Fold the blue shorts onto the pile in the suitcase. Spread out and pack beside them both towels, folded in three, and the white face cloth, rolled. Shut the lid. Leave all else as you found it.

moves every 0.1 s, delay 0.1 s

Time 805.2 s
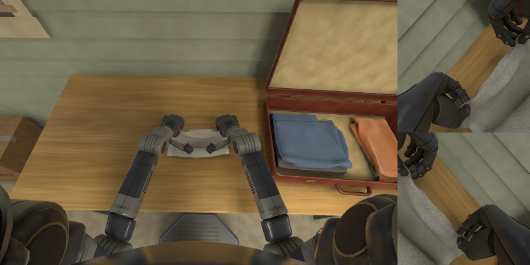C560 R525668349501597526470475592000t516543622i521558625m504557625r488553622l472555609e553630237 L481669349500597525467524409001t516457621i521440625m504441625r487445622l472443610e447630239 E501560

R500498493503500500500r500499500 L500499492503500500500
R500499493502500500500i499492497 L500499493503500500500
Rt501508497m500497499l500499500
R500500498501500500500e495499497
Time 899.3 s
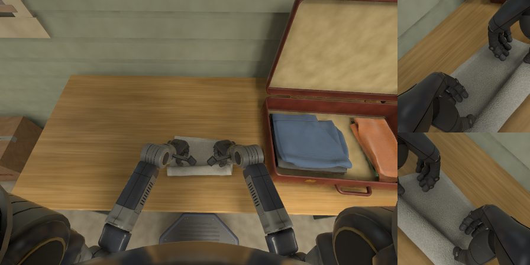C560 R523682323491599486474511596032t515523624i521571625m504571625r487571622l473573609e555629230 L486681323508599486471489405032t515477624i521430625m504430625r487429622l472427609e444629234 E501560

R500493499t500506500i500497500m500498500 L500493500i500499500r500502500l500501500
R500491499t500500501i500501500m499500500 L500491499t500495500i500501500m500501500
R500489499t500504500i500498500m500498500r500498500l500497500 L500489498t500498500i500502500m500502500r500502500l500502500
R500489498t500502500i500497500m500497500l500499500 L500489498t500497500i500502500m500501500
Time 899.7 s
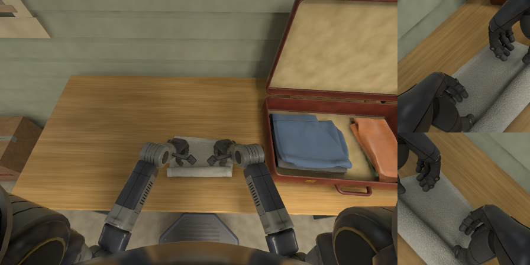C560 R523679323491599486475511596028t515526624i521569625m504570625r487566622l473568609e555629230 L486679323508599486471489405031t515475624i521429625m504430625r487430622l472428609e444629234 E501560

R500490498t500505500i500496500m500495500r500497500l500497500 L500490498t500499500i500502500m500503500r500502500l500503500
R500492498501500500500t500504500i500496500m500495500 L500492498t500497500i500501500m500501500
R500494497t500501500i500498500m500498500 L500495496501500500500t501492498i500503499m500502499
R499497489502500500500t500504499i500498500m500499500 L500497489502500500500t500499500i500501500m500501500
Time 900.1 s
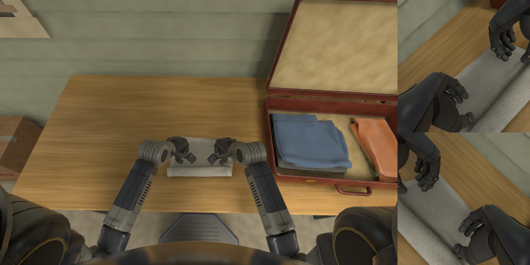C560 R523675322491599487475511596020t515530624i521566625m504565625r487563622l473565609e555629230 L486675323508599486471489405025t515473624i521432625m504432625r487432622l472431609e444629234 E501560

R499498480503500500500t500501500i500498500m500498500 L500498481503500500500t500503500
R500498471503500500500t500503500m500499500 L500499471503500500500t499505501
R500499466503500500500t501508498i500496499m500497499 L500499464503500500500
R500500464503500500500t500501500i500499500m500499500 L500499463504500500500
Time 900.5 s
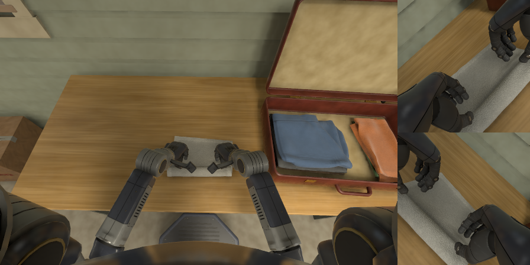C560 R523674315491599490475507596016t515532624i521563625m504563625r487563622l473565609e555626220 L486674315508599490471493405024t515472624i521433625m504433625r487433622l472431609e441627225 E501560

R500500467504500500500t499497500 L500500465504500500500
R499500474503500500500 L499500472503500500500
R499500482503500500500t499497501 L499500481502500500500
R500502491501500500500t500499501 L500502489
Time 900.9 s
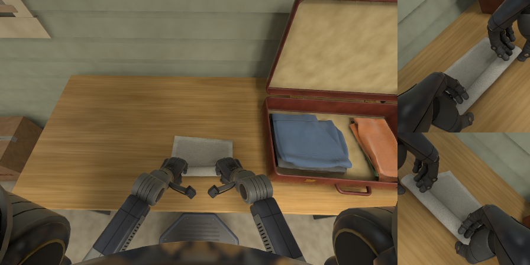C560 R523674302491599495475502597015t515532624i521562625m504562625r487562622l473565609e557619205 L485674301509600495471498404025t515473624i521433625m504433625r487433622l472431609e435619211 E501560

R501504497 L500504494499500500500
R500506499498500500500 L500507497
R500508499 L500508498
R500509499499500500500 L500508498499500500500
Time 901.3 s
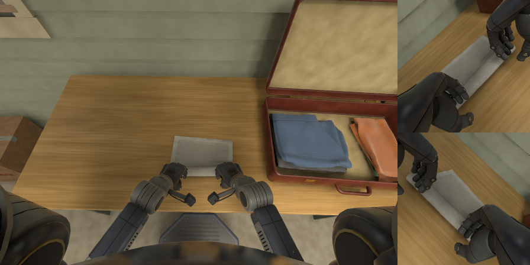C560 R522676299491599495475503597016t515531625i521562625m504562625r487562622l473565609e557617202 L485676298508600495471498404025t515473624i521433625m504433625r487433622l472431609e434618208 E501560

R500508499499500500500 L500509498498500500500
R500507500499500500500 L500508499
R500507500 L500506499
L500503500
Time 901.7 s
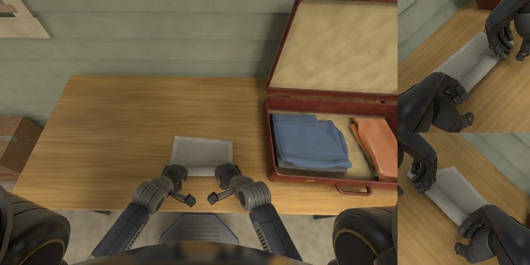C560 R522679299491599494475504597016t515531625i521562625m504562625r487562622l473565609e557618203 L485679297508599493471496404025t515473624i521433625m504433625r487433622l472431609e434618209 E501560

L500501500
hold
hold
R500500501 L500500501
R500501502 L500500502
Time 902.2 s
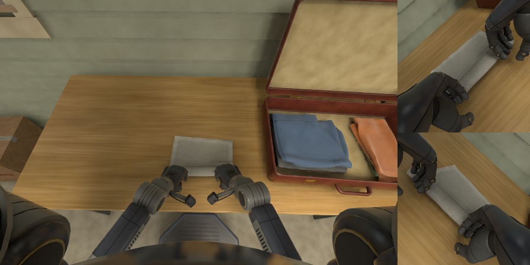C560 R522680299491599494475504597016t515531625i521562625m504562625r487562622l473565609e557618204 L485680297508599493471496404025t515473624i521433625m504433625r487433622l472431609e434618209 E501560

R501501503 L500500503
R501500503 L500500504
R500500503 L500500504
R500500503 L500500504
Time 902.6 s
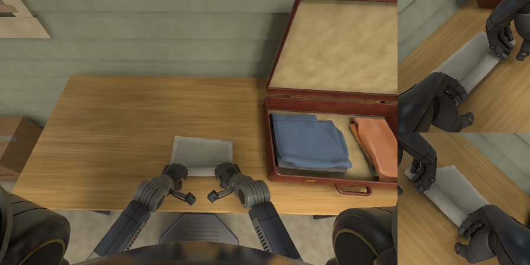C560 R523680300491599494475504597016t515531625i521562625m504562625r487562622l473565609e557619205 L485680299509599494471496404025t515473624i521433625m504433625r487433622l472431609e435619210 E501560

R500499503 L500500504
R500499504 L500500505
R500499505 L500499505
R500500505 L501499505
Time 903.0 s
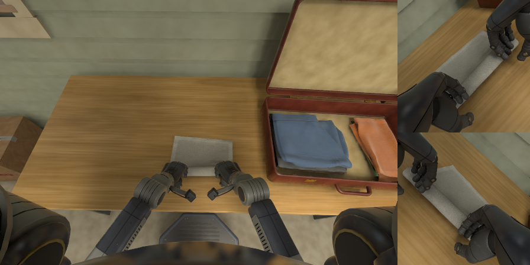C560 R523680302491599493475504597016t515531625i521562625m504562625r487562622l473565609e557620206 L485680301508599493471496404025t515473624i521433625m504433625r487433622l472431609e435620212 E501560

R500500505 L501499506
R500500505 L500500506
R500499505 L500500506
R500499505 L500500506
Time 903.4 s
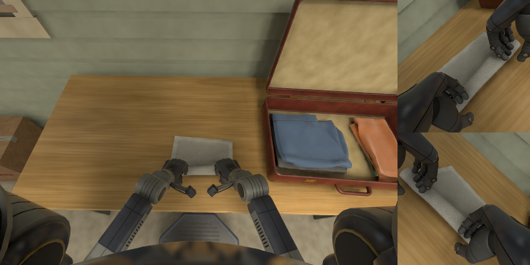C560 R523680305491599494475504597016t515531625i521562625m504562625r487562622l473565609e556621209 L486680304508599493471496404025t515473624i521433625m504433625r487433622l472431609e436622214 E501560

R500500505 L500499506
R500500506 L500499507
R500500506 L500499507
R500499506 L500500507
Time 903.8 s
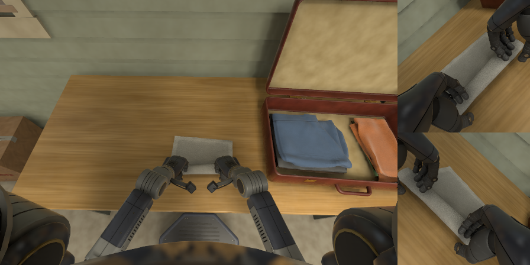C560 R523680307491599493475504597016t515531625i521562625m504562625r487562622l473565609e556623211 L486680307508599493471496404025t515473624i521433625m504433625r487433622l472431609e437623217 E501560

R501499506 L500500507
R501500506 L500500507
R500500506 L500499507
R500500506 L500499508
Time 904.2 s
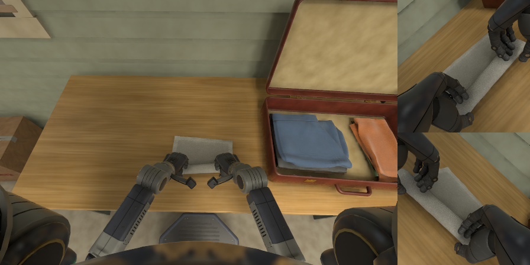C560 R523680310491599493475504597016t515531625i521562625m504562625r487562622l473565609e556624213 L486680310508599493471496404025t515473624i521433625m504433625r487433622l472431609e438624219 E501560

R500500507 L500500508
R500500507m500501500 L500500508
R500499506 L500499507
R500499506 L500500507501500500500
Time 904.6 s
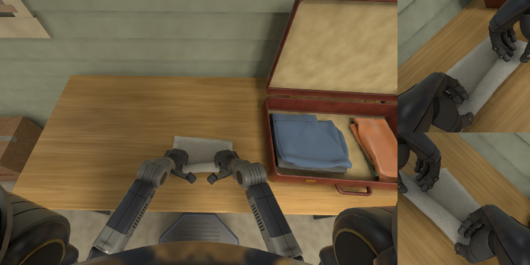C560 R523680313491599493475504597016t515531625i521562625m504562625r487562622l473565609e556625216 L486680314508599493471496404025t515473624i521433625m504433625r487433622l472431609e439625222 E501560

R500500506 L500500507503500500500
R500500506 L500500506505500500500
R500499506501500500500 L500500506506500500500
R501500505502500500500 L500500506506500500500
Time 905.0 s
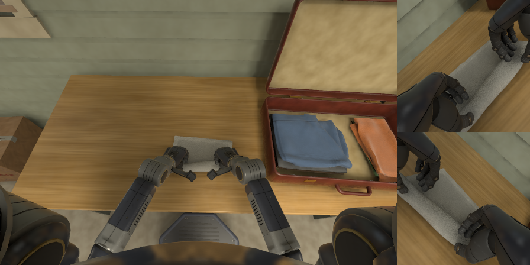C560 R523680316491599494474504597016t515531625i521562625m504563625r487562622l473565609e556626220 L486680318508600500471502404025t515473624i521433625m504433625r487433622l472431609e440626223 E501560

R501500505503500500500 L501500506505500500500
R500500505504500500500 L501499506504500500500
R500500505505500500500 L500499506503500500500
R500500505505500500500 L500499506503500500500
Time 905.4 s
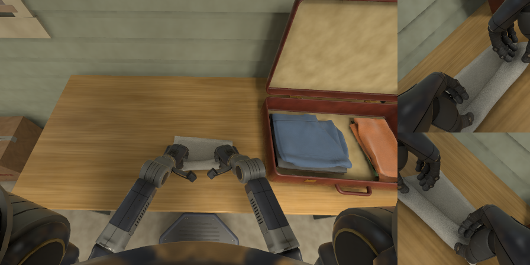C560 R523680319491600499474498597016t515531625i521562625m504563625r487562622l473565609e556626220 L486680321508599506471508405025t515473624i521433625m504433625r487433622l472431609e440626223 E501560

R500500505504500500500 L500499506
R500500504504500500500 L500499505502500500500
R500499504504500500500 L500499505503500500500
R500499503503500500500 L500499505
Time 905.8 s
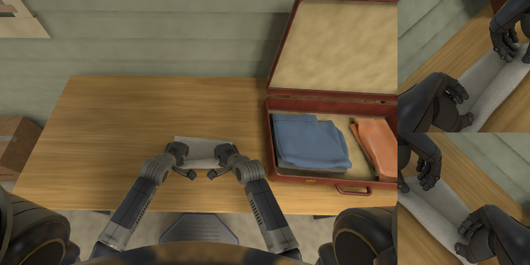C560 R523680322491599505474493596016t515531625i521562625m504563625r487562622l473565609e556626220 L486680324508599509471511405025t515473624i521433625m504433625r487433622l472431609e441626224 E501560

R500499504503500500500 L500499505502500500500
R500499504503500500500 L500499505502500500500
R500499504 L500499504502500500500
R500499503502500500500 L500499504
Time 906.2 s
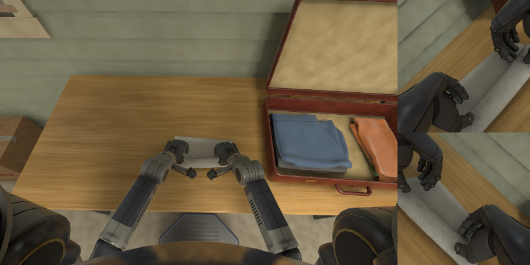C560 R523680324491599509474489596016t515531625i521562625m504563625r487562622l473565609e556626220 L486680326508599512471514405025t515473624i521433625m504433625r487433622l472431609e441627225 E501560

R500499503503500500500 L500499504501500500500
R500499503 L500499503
R500499502502500500500 L500499503501500500500
R500499502 L500499503
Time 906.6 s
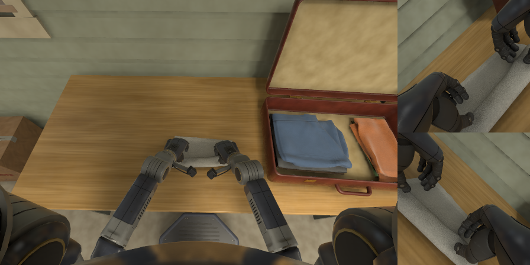C560 R523680326491599512474486596016t515531625i521562625m504563625r487562622l473565609e556626220 L486680328508599513470514406025t515473624i521433625m504433625r487433622l472431609e441627226 E501560

R501500502502500500500 L500499503501500500500
R500499502 L500499502
R500499500 L500500501
hold
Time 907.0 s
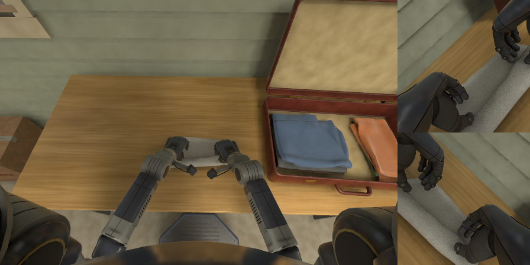C560 R523680327491599514474484595016t515531625i521562625m504563625r487562622l473565609e556627220 L486680330508599514470515406025t515473624i521433625m504433625r487433622l472431609e442628227 E501560

hold
L500499499
hold
L500497499
L500494499
L500493498
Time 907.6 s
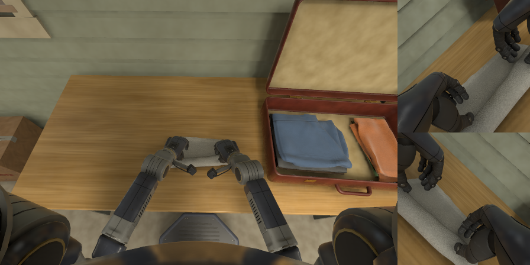C560 R523680327491599514474484595016t515531625i521562625m504563625r487562622l473565609e556627220 L486679330508599514470515406025t515473624i521433625m504433625r487433622l472431609e442628227 E501560

L500492498
L500491499
L500492499
L500493499
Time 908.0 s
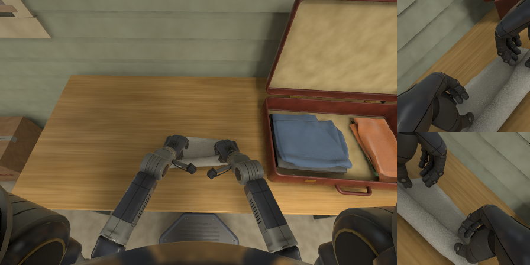C560 R523680327491599514474484595016t515531625i521562625m504563625r487562622l473565609e556627220 L486676329508599514470515406025t515473624i521433625m504433625r487433622l472431609e442627227 E501560

L500494498
L500496497499500500500
L500498494498500500500
L500499488497500500500
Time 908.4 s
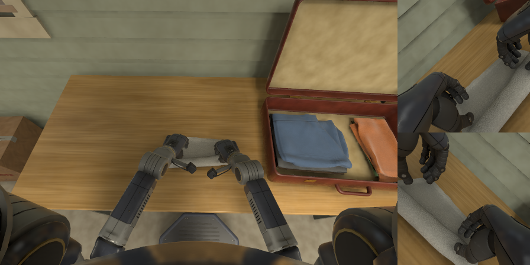C560 R523680327491599514474484595016t515531625i521562625m504563625r487562622l473565609e556627220 L486674329508599512471514406025t515473624i521433625m504433625r487433622l472431609e441627227 E501560

L500499480496500500500
L500499472495500500500
L500500468495500500500
L500500466495500500500
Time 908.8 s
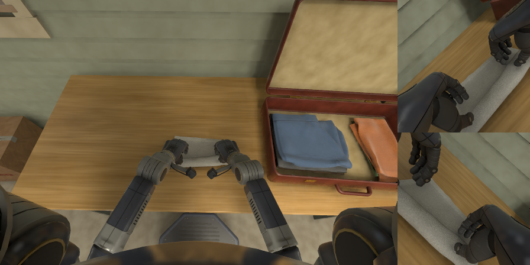C560 R523680327491599514474484595016t515531625i521562625m504563625r487562622l473565609e556627220 L486673321508599507471509405025t515473624i521433625m504433625r487433622l472431609e440626222 E501560

L500500467495500500500
L500500473494500500500
L499501480494500500500e493496493
L500505487496500500500
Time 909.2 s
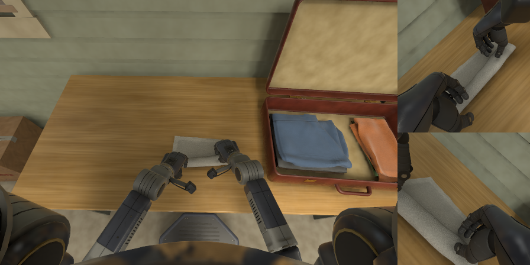C560 R523680327491599514474484595016t515531625i521562625m504563625r487562622l473565609e556627221 L486673307508600499471502404025t515473624i521433625m504433625r487433622l472431609e437622214 E501560

L500510491498500500500
L500513494498500500500
L500514496498500500500
L500510498
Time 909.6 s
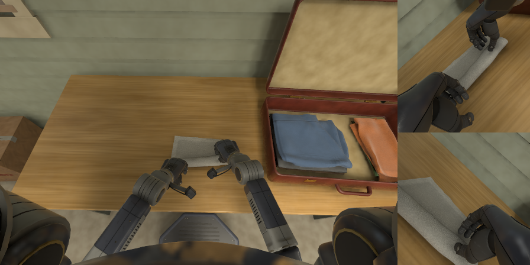C560 R523680327491599514474484595016t515531625i521562625m504563625r487562622l473565609e556627221 L485678302508599494471497404025t515473624i521433625m504433625r487433622l472431609e435621213 E501560

L500505499499500500500
L500501501
L500500503
L500500504
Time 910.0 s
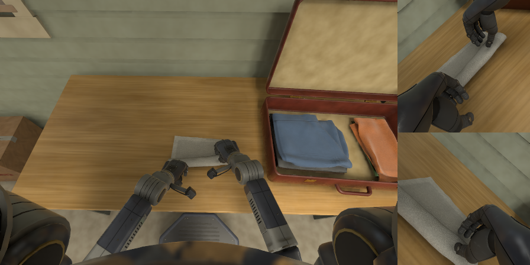C560 R523680327491599514474484595016t515531625i521562625m504563625r487562622l473565609e556627221 L486680302508599493471496404025t515473624i521433625m504433625r487433622l472431609e435621213 E501560

L500500505
L500500506
L501500507
L501500507
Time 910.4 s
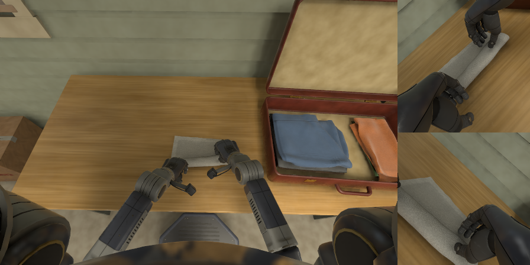C560 R523680327491599514474484595016t515531625i521562625m504563625r487562622l473565609e556627221 L485680305508599493471495404025t515473624i521433625m504433625r487433622l472431609e436622215 E501560

L500500508
L500500509
L500500508
L500499508
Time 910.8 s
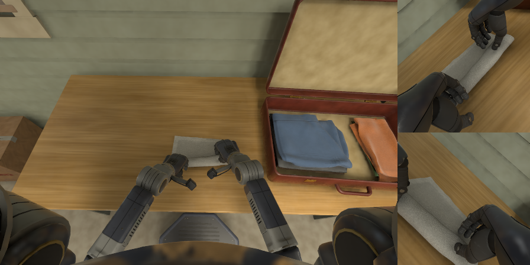C560 R523680327491599514474484595016t515531625i521562625m504563625r487562622l473565609e556627221 L486680309508599493471496404025t515473624i521433625m504433625r487433622l472431609e437624219 E501560

L500499508
L500500507
L500500507
hold
